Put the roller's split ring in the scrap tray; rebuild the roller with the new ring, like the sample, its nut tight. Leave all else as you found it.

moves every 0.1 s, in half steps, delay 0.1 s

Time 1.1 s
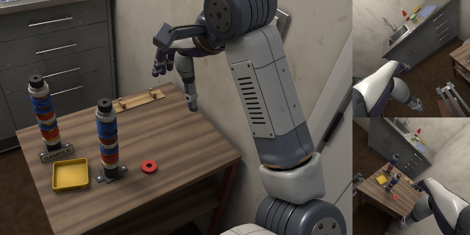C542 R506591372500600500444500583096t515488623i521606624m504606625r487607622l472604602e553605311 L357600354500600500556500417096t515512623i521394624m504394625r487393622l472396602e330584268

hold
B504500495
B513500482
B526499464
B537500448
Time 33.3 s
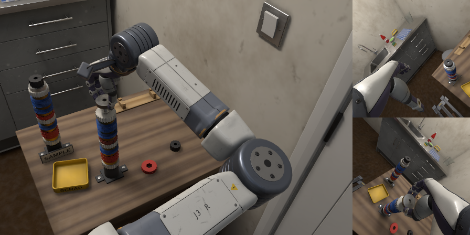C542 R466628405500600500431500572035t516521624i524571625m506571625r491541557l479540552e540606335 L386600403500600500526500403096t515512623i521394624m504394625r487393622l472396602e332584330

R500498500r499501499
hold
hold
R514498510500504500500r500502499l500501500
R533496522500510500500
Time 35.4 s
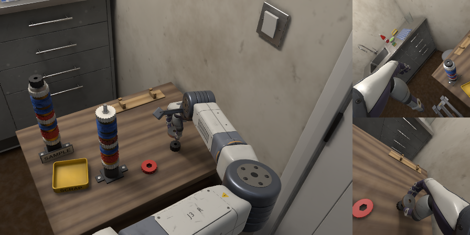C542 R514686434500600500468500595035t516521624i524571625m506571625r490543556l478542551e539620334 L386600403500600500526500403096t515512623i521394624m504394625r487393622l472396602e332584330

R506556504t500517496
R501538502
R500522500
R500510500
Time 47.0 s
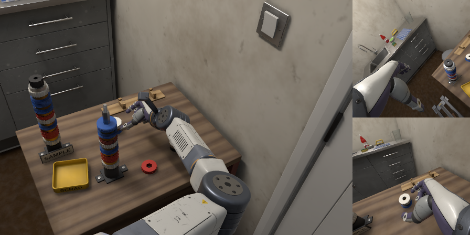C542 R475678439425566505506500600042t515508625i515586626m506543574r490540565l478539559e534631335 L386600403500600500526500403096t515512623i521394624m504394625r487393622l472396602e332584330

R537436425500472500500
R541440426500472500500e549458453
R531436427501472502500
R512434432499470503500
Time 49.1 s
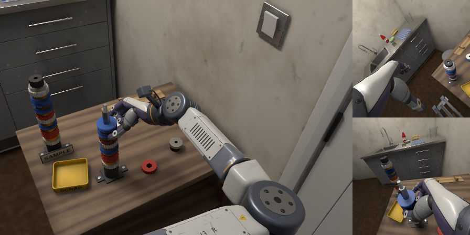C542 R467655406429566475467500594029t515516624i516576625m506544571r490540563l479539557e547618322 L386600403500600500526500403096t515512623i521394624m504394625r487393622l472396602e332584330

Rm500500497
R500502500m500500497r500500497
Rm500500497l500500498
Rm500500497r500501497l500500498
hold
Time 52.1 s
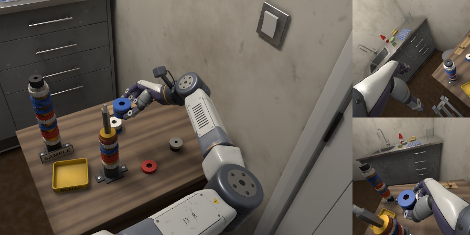C542 R474659427429566474466500594030t515516624i514576625m506545563r490543556l478542550e534627337 L386600403500600500526500403096t515512623i521394624m504394625r487393622l472396602e332584330

R503610503
R501606504
R501600504
R501586502
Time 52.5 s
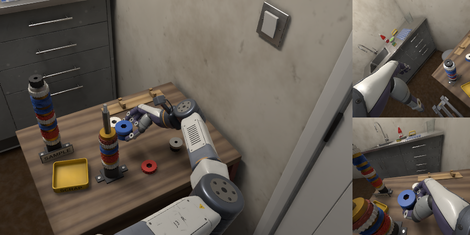C542 R475682428429565473465500594030t515516624i514576625m506545563r490543556l478542550e527638339 L386600403500600500526500403096t515512623i521394624m504394625r487393622l472396602e332584330

R501572502
R501550502
R500536500
R500520500
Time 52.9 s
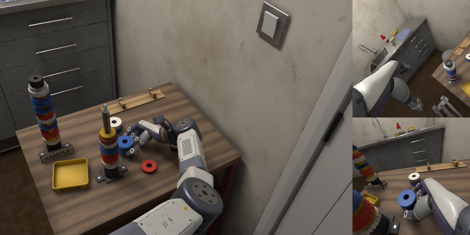C542 R475698429429565473465500594030t515516624i514576625m506545563r490543556l478542550e518644341 L386600403500600500526500403096t515512623i521394624m504394625r487393622l472396602e332584330

R500510500
Rt501518497
R500500500
hold
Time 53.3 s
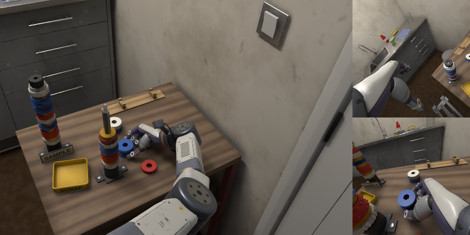C542 R475701429429566474465500594030t515516624i514576625m506545563r490543556l478542550e516645342 L386600403500600500526500403096t515512623i521394624m504394625r487393622l472396602e332584330

hold
R500502500t500509499i501491499
Rt501500500i500499500
R500500500t500498500i500502500
R500498500t500496500i500504500
R504492501t500492500i500509500m500499503r500499502l500499501e509488501
R511484502m500500506r500500504l500499503e511484502
R520470508t500497500i501505500m500500506r500498506l501498506
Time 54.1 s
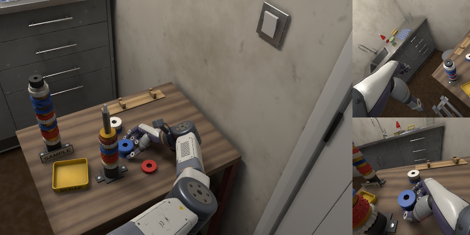C542 R475700429429566473465500594037t515511625i514581625m506544563r490543556l478541551e517645342 L386600403500600500526500403096t515512623i521394624m504394625r487393622l472396602e332584330

R525460510m500500506r500499503
R528450507501500497500m500499505r500497504l500499502
R526444501502500495500t500505500i500495500m500499505r500499505l500500504
R515434484505500490500m500500503
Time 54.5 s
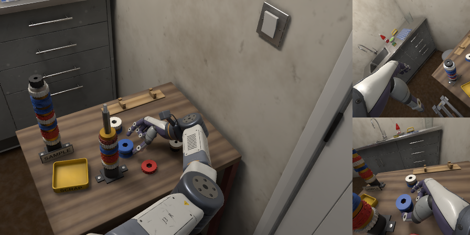C542 R481691430430567474465500594042t515508624i515586626m506543572r490540563l478539556e523639342 L386600403500600500526500403096t515512623i521394624m504394625r487393622l472396602e332584330

R506424468507500483500
R502418453507502478500t500504500i500496500r499500500
R502414446508502476500t500501500i500499500r499500500
R494412443508500476500t500505500i500494500m500500499r500500499l500500499
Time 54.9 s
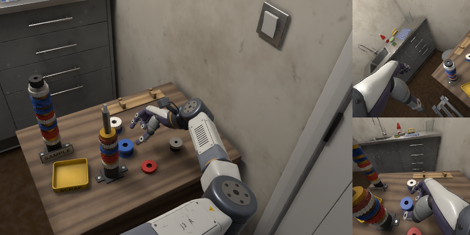C542 R483677425438575477466500594035t515513624i515581626m506544574r490540566l479539559e535631333 L386600403500600500526500403096t515512623i521394624m504394625r487393622l472396602e332584330

R486412443508500476500t500499500i500501500m499500500r501500500l500499500
R471422449507500478500i500502500m500500501
R459442455507500483500m500500501
R447468464505500490500
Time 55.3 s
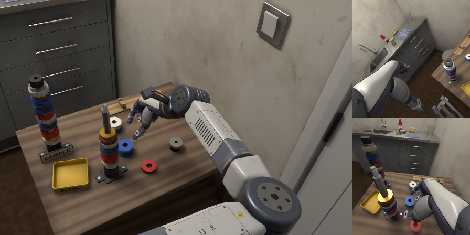C542 R481660413452586483467500594033t515514625i515579626m506544574r490540566l478539559e546617324 L386600403500600500526500403096t515512623i521394624m504394625r487393622l472396602e332584330

R446492473501500496500
R453504481499500498500
R463508486e496498508
R473508490
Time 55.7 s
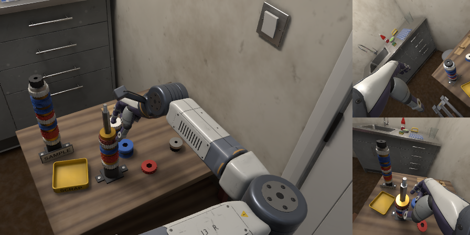C542 R470656407457589485467500594035t515513625i515581626m506544575r491540566l478539560e547616324 L386600403500600500526500403096t515512623i521394624m504394625r487393622l472396602e332584330

R486504496t500507500i500494500
R493502498t500513500i500488500
R497502499i500488500
Rt500504500i500495500
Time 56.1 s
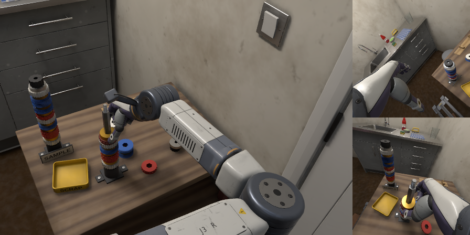C542 R467657406457589485467500594026t515518625i515575626m506544575r491540566l478539560e546616325 L386600403500600500526500403096t515512623i521394624m504394625r487393622l472396602e332584330

Rt501505498i501494498m500500498r499500499l501501499
Rt501512497i502487497m500500497r500500497l501501498
Rt501516496i502483496m500500497l501501497
R498498501m500500497r500500497
R500492500t501517496i501483496m500500497r500500497l500500498
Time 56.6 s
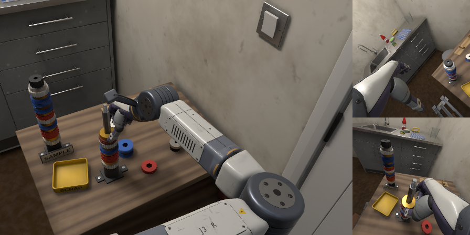C542 R466658406457589485467500594023t515521624i516572625m506544572r490540564l479540558e546616325 L386600403500600500526500403096t515512623i521394624m504394625r487393622l472396602e332584330

R500482500i502483496m500500497l500500498
R500460500m500500497r500500497l500500498
R500440500
R500422500m500500497r500500497l500501498
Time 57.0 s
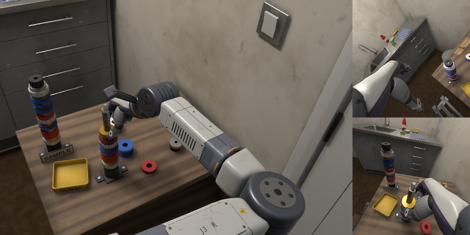C542 R466652406457589485467500594022t515521624i515572625m506544568r490540560l479540555e547614325 L386600403500600500526500403096t515512623i521394624m504394625r487393622l472396602e332584330

R500414500
R500416500m500500497r500501498l500501498
R500422500
R500440500
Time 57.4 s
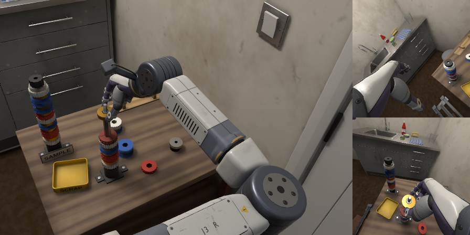C542 R466635406457589485467500594022t515521624i515572625m506544565r491541558l479541552e546612327 L386600403500600500526500403096t515512623i521394624m504394625r487393622l472396602e332584330

R500460500t502517497m500501498r499501499l500501499
R500480500
hold
Rr500501499
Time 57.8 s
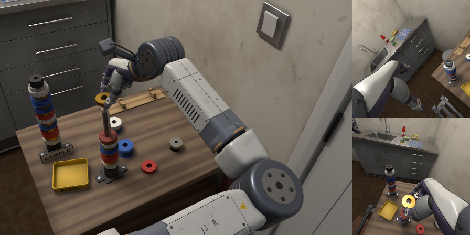C542 R467627406457589485467500594023t515521624i515572625m506545563r490541557l478542552e545611329 L386600403500600500526500403096t515512623i521394624m504394625r487393622l472396602e332584330

hold
R501500502
R507498513500504500500
R515496529500510500500
R528496554500520500500
R539498573500528500500
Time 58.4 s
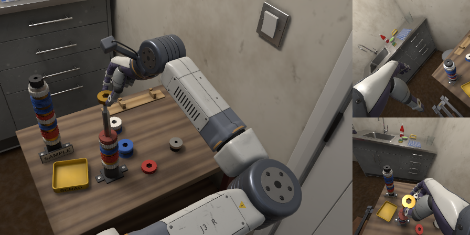C542 R468627408457589486470500595023t515521624i515572625m506545563r490542556l478542551e544611330 L386600403500600500526500403096t515512623i521394624m504394625r487393622l472396602e332584330

R542512576500532500500
R540530571500530500500
R532558559500526500500
R526580548502522499500e495514504
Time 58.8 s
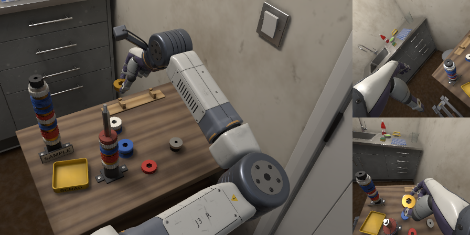C542 R476630424455589495491500600023t515521624i515572625m506545563r490542556l478542551e541613334 L386600403500600500526500403096t515512623i521394624m504394625r487393622l472396602e332584330

R524592543502520499500
R524594543502520499500
R523596541500520500500
R523596541500522500500
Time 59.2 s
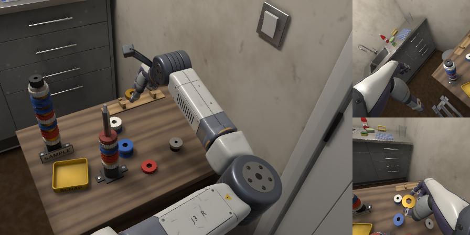C542 R481648434455589503506500600023t515521624i515572625m506545563r490542556l478542551e539617335 L386600403500600500526500403096t515512623i521394624m504394625r487393622l472396602e332584330

R521594541500522500500
R521596541502520499500
R520594539502520499500
R522594539499520498500
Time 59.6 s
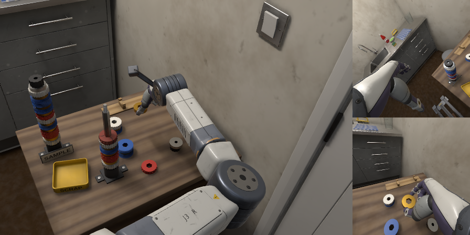C542 R487671445455589510522500597023t515521624i515572625m506545563r490542556l478542551e533627339 L386600403500600500526500403096t515512623i521394624m504394625r487393622l472396602e332584330

R520592538499518498500
R515586531502516499500e462530520
R509576520502510499500
R506564511500506500500t503517496r500501500
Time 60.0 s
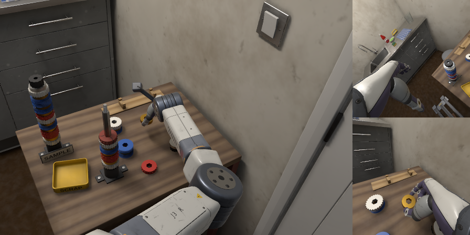C542 R490690452457589515534500594023t515521624i515572625m506545563r490542556l478542551e525634343 L386600403500600500526500403096t515512623i521394624m504394625r487393622l472396602e332584330

R503548503
R500530500
R500518500
R500510500
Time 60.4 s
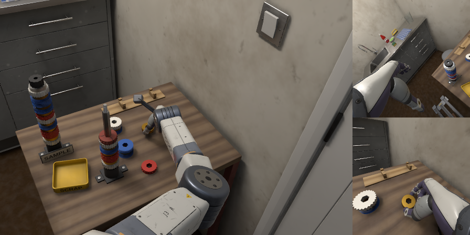C542 R491699453457589516535501593023t516521624i515572625m506545563r490543556l478542551e522637344 L386600403500600500526500403096t515512623i521394624m504394625r487393622l472396602e332584330

hold
R500500500
hold
hold
hold
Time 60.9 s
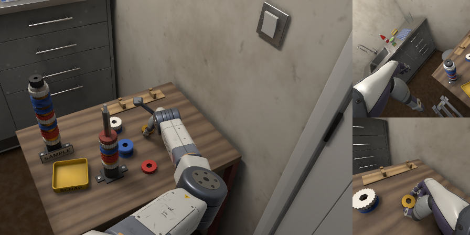C542 R491701453458589516536500593023t516521624i515572625m506545562r490543556l478542551e521638344 L386600403500600500526500403096t515512623i521394624m504394625r487393622l472396602e332584330

hold
R500500500t501509498i501491498
R500502500t500501500i500499500
R499500498t500498500i500502500
R499496498t500496500i500504500
R502488499t500492500i500508500m500499503r500499502l500499501
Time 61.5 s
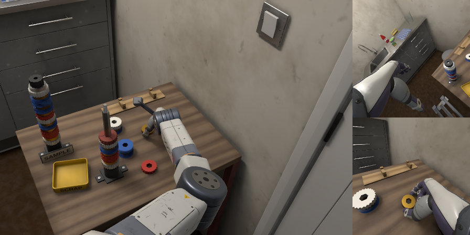C542 R491701453458589516536500593026t516519624i515574625m506545563r490543556l478542551e521638344 L386600403500600500526500403096t515512623i521394624m504394625r487393622l472396602e332584330

R503478497500498500500t500498500i500502500m500499505r500500503l500500502
R504462486500494500500t500491500i500508500m500499507r500500504l501498505
R498448471501488502500t500494500m500500506r500499504l500499504
R491438452501478502500t499494500m500500506r500499504l501498505
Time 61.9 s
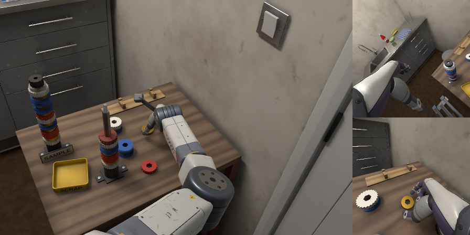C542 R491695451457589515533500594036t516512625i515582625m506543568r490543560l478540555e524636342 L386600403500600500526500403096t515512623i521394624m504394625r487393622l472396602e332584330

R484436438501470502500r500500502
R479434429501464502500m500500503r500500502l501499503
R476434426499462504500r500500502
R476434426499462504500
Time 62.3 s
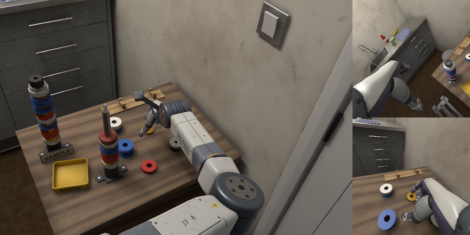C542 R488681437454589506511500599042t515508624i515585625m506543574r490542563l479539559e536629334 L386600403500600500526500403096t515512623i521394624m504394625r487393622l472396602e332584330

R476436426499462503500r500499501
R474434427499462503500r500499501
R474436428499464504500
R471440430499466504500r500499501e525462474
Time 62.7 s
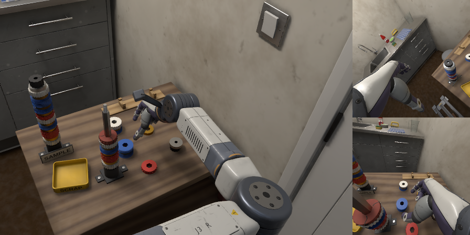C542 R482667421452588493485500599042t515508624i515585625m506543574r490541565l479539559e544622327 L386600403500600500526500403096t515512623i521394624m504394625r487393622l472396602e332584330

R465452438497470503500
R455474452499480503500
R450494467499490503500
R454508478
